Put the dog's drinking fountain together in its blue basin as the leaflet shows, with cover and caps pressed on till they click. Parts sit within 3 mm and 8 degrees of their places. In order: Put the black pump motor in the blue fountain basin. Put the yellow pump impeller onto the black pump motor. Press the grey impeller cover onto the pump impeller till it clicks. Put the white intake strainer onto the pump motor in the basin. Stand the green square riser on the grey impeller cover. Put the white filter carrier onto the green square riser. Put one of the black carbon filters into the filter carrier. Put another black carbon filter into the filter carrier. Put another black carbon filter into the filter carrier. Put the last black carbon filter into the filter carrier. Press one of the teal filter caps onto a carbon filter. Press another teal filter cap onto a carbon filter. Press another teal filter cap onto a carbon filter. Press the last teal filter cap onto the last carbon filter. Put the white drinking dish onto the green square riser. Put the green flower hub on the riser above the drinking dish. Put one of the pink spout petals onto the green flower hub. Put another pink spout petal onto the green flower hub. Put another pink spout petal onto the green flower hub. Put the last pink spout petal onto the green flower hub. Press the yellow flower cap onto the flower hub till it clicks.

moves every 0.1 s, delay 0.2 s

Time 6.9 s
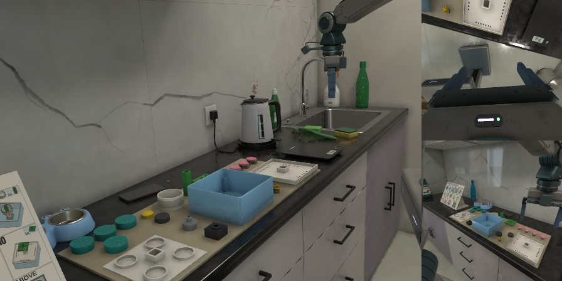C515 R597555585500600501529499596110e642473513

hold
B495500505
B484500519
R501499499 B469499538
B456498555
B448497563
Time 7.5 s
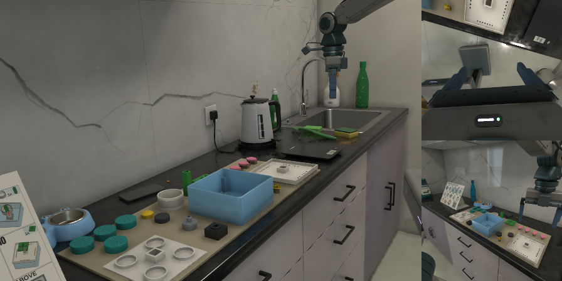C515 R597556582500600501526499596110e644473512

B446497564
R500500500 B451497559
B460498547
B474499530
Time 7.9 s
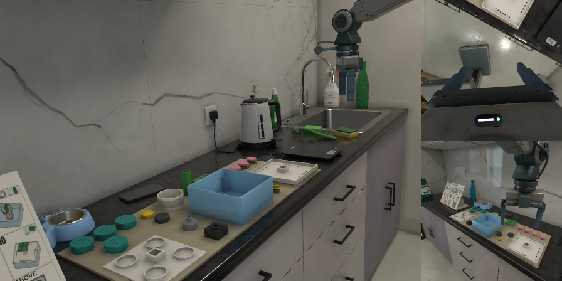C515 R603555563500600501508499600110e660472503

B491500512
R499501502 B509500511
B526500526
R497501500 B540501547
